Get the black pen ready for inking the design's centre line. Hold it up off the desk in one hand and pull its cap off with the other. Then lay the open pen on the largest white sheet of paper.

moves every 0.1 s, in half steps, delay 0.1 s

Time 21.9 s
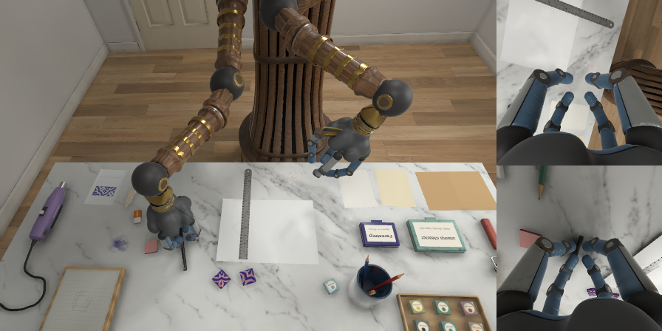C552 R436706344501600498596498473026t500477679i522500679m500522679r484501674e472642443 L543675383458591504423462551040t500530679i530500679m500470679r470500679e514599467

R501514504r485499507
Rr484498508
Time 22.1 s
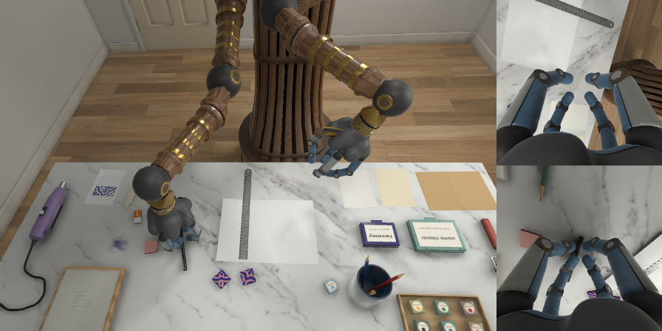C552 R436706344501600500596499473026t500477679i523500679m500522679r484502674e471640443 L543675383458591504423462551040t500530679i530500679m500470679r470500679e514599467

Rr482498509
Rr481497510
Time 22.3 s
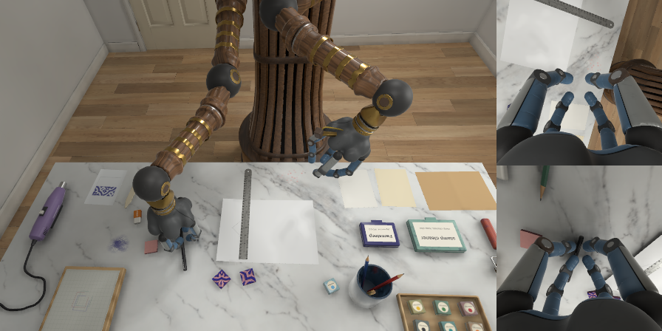C552 R436706344501600500596499473026t500477679i523500679m500523679r484501674e471640443 L543675383458591504423462551040t500530679i530500679m500470679r470500679e514599467

Rr479497511
R501512504t500497500i503500500m500503500r474497511
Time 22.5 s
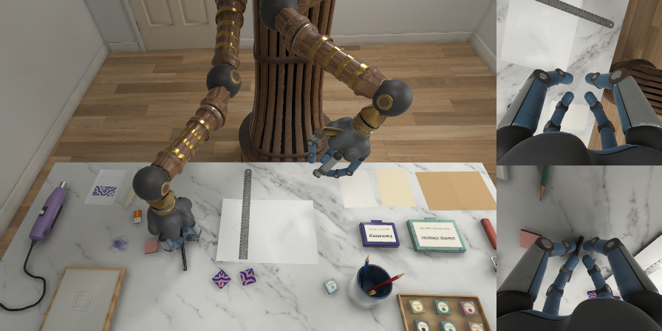C552 R436706344501600499596499473026t500477679i523500679m500523679r484501674e471640443 L543675383458591504423462551040t500530679i530500679m500470679r470500679e514599467

R501504504t500493500i507500500m500507500r468497511
R501496502502502501500r465497510
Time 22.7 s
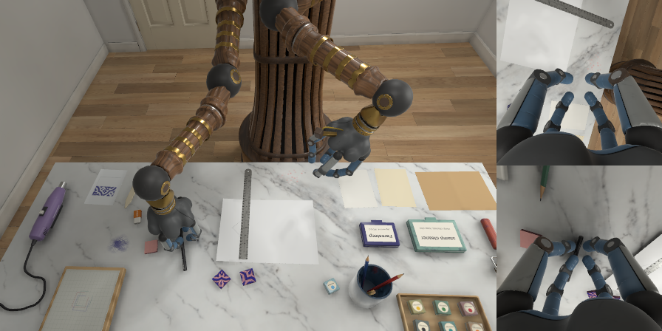C552 R436706344501600500596499473029t500475679i524500679m500524679r483501675e471640443 L543675383458591504423462551040t500530679i530500679m500470679r470500679e514599467

R501498498502516501500r466497509
R501502496502530501500m500502500r487500503 L501498502
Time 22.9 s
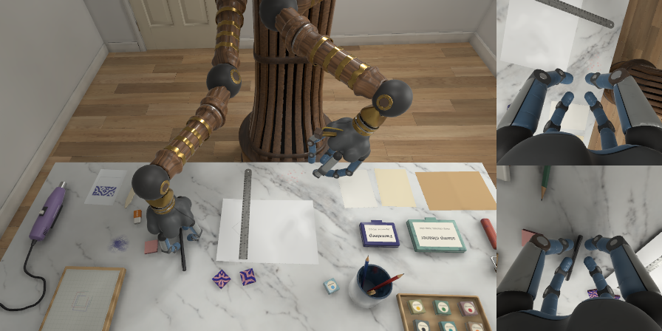C552 R436706344501600500596499471038t500471679i529500679m500528679r458498683e472640443 L543675383458591504423462551040t500530679i530500679m500470679r470500679e514599467

R499498498500534500500r509501497
R500502500500532500500r516501496
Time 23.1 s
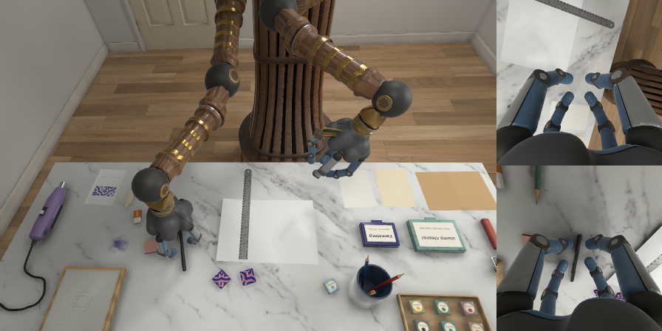C552 R436706343500600500591500459040t500470679i529500679m500529679r453499684e471639442 L543675383458591504423462551040t500530679i530500679m500470679r470500679e514599467

R499508502500520500500r516501495
R501510502r512501496
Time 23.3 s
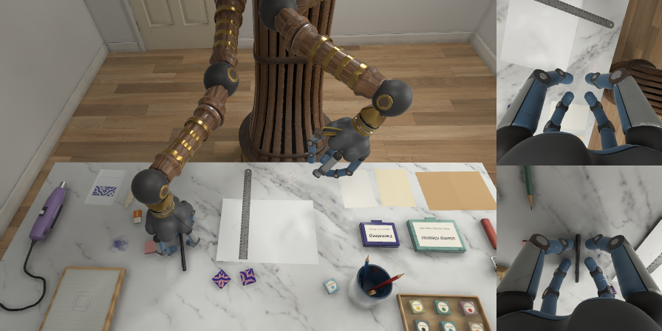C552 R436707343501600500586500449040t500470679i530500679m500529679r464499681e470638442 L543675383458591504423462551040t500530679i530500679m500470679r470500679e514599467

R503508505r508501497
hold
